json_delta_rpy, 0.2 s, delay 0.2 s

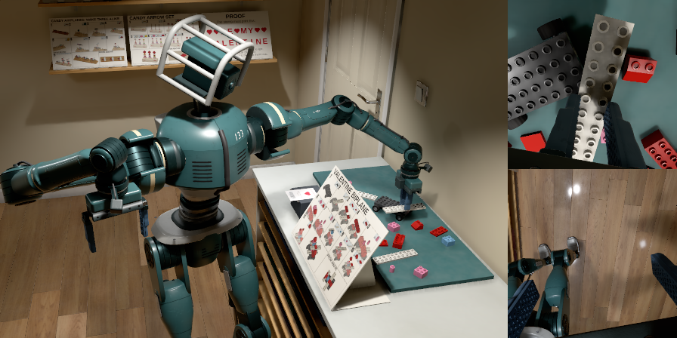R 331 -380 417, 0 0 -100, -2 -100 0, 110. L 194 729 90, 1 0 -100, 95 -32 1, 25. Base. Camera 1366 -686 1136, -75 48 -46, 53 85 1

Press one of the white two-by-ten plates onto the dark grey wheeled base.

{"left": {"position": {"x": -16.6, "y": 6.7, "z": 0.3}, "rotation": {"roll": -0.4, "pitch": 0.1, "yaw": 12.1}, "grip": 0.13}}
